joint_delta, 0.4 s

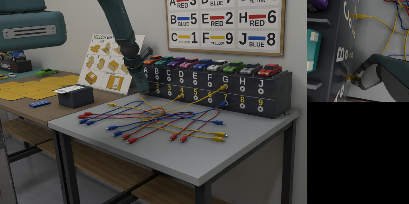R joints -41 81 69 8 147, 566 444 35, 37 75 -55, -2 -58 -81, 0, tips 15 37 124, 19 58 127, 7 45 62. Torso joints 809. Base. Camera -28 -909 407, 41 87 -28, 89 -44 -7

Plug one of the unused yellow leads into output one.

R504464565470496514t500490500i496509498m500499504 B500500500
